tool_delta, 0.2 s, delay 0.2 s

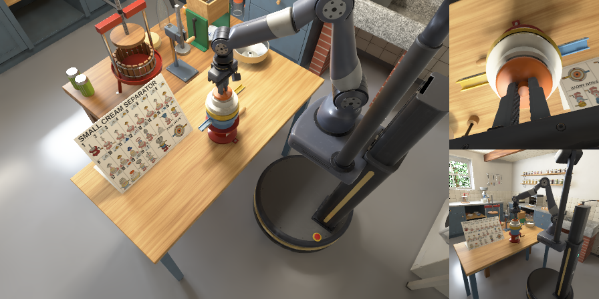R 1 867 783, 0 100 0, -66 -1 -75, 15. Base. Camera 1155, 1 86 51, 100 -1 0

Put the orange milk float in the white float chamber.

R500500533500500500485 B500500500
